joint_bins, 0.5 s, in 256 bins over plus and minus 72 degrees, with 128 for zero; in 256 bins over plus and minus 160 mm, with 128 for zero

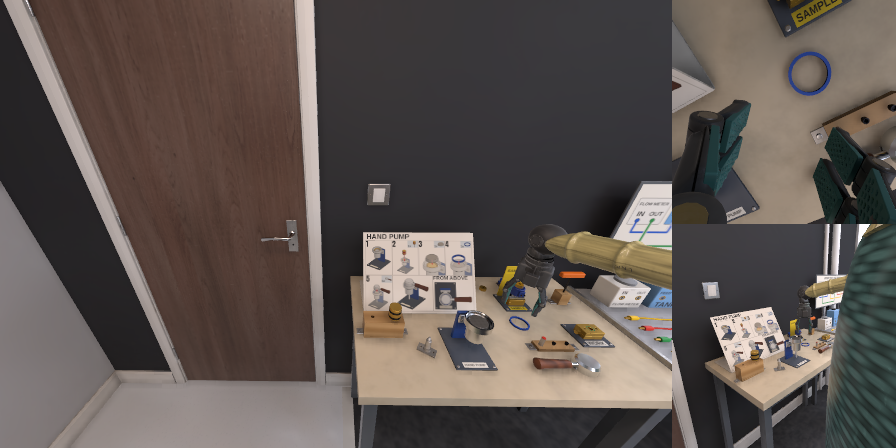R joints 110 49 59 81 106 77 -123, 853 -422 928, 0 1 -100, -52 -85 0, 68. Torso joints 600. Base. Camera 140 20 1481, 88 21 -42, 23 -97 0

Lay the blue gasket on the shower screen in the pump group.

117 124 129 111 129 124 97 155 128 128 128 128
